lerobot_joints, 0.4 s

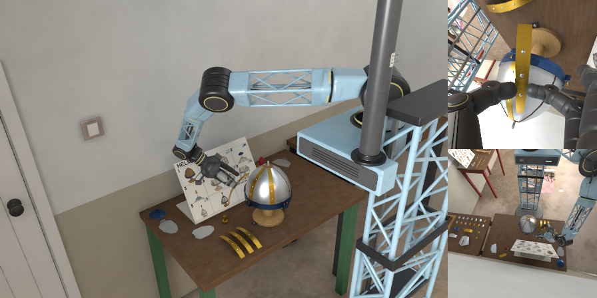R joints -46 87 -33 72 19 75 34, 590 180 218, -50 -56 -66, 86 -42 -29, 12, tips 0 -20 158, 30 94 176, 0 15 160, -30 94 176. Torso joints 857. Base. Camera -583 1009 1200, 73 -48 -49, -58 -81 -6
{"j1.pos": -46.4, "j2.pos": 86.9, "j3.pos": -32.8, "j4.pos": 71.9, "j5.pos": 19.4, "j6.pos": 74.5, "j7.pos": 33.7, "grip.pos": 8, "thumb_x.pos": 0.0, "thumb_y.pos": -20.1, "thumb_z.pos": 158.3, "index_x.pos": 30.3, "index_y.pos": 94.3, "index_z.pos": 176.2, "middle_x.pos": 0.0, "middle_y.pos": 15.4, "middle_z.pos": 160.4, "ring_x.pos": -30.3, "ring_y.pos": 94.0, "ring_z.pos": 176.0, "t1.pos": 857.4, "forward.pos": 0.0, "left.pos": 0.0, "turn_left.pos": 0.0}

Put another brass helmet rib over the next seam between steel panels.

{"j1.pos": -42.5, "j2.pos": 92.0, "j3.pos": -39.4, "j4.pos": 64.8, "j5.pos": 23.5, "j6.pos": 88.4, "j7.pos": 52.2, "grip.pos": 0, "thumb_x.pos": 0.0, "thumb_y.pos": -11.6, "thumb_z.pos": 153.3, "index_x.pos": 30.3, "index_y.pos": 94.1, "index_z.pos": 176.1, "middle_x.pos": 0.0, "middle_y.pos": 1.9, "middle_z.pos": 152.9, "ring_x.pos": -30.3, "ring_y.pos": 94.0, "ring_z.pos": 176.0, "t1.pos": 859.5, "forward.pos": 0.0, "left.pos": 0.0, "turn_left.pos": 0.0}
